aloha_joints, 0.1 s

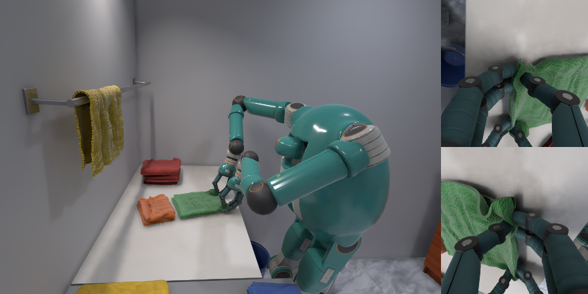R joints 88 69 -110 130 43 -46 -92, 378 -191 806, 30 18 -94, -93 -18 -33, 0, tips 0 -10 146, 12 4 146, -12 4 147. L joints 68 15 -75 106 -140 96 110, 355 -73 806, 32 -5 -95, 93 21 30, 3, tips 0 16 146, 12 -5 146, -12 -3 147. Torso joints 477. Base. Camera 519 855 1356, -12 -95 -29, -99 10 6
[1.186, 0.269, -1.300, 1.854, -2.439, 1.672, 1.916, 0.02, 0.000, 0.016, 0.146, 0.012, -0.005, 0.146, -0.012, -0.003, 0.147, 1.528, 1.210, -1.924, 2.263, 0.747, -0.800, -1.610, 0.00, 0.000, -0.010, 0.146, 0.012, 0.004, 0.146, -0.012, 0.004, 0.147, 0.477, 0.000, 0.000, 0.000]

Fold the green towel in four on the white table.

[1.200, 0.288, -1.261, 1.853, -2.391, 1.672, 1.888, 0.00, 0.000, 0.000, 0.140, 0.012, 0.004, 0.142, -0.012, 0.008, 0.141, 1.585, 1.209, -1.935, 2.246, 0.853, -0.790, -1.666, 0.00, 0.000, 0.013, 0.133, 0.012, -0.013, 0.137, -0.012, -0.014, 0.138, 0.477, 0.000, 0.000, 0.000]
